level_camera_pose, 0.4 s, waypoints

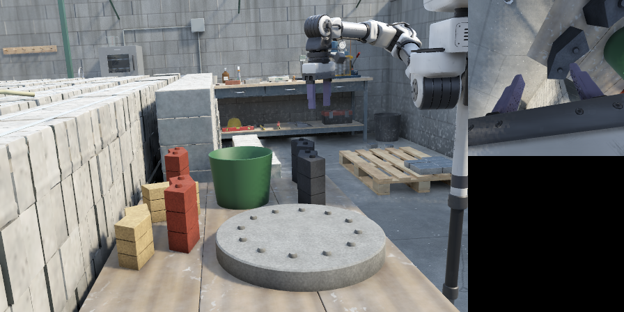R 253 139 1305, 1 100 0, -68 1 -73, 72. Base. Camera 389, -1 22 98, 100 5 0
R563535576501600500432501427072 B500500500

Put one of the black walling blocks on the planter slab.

R554552569500600500401501489072
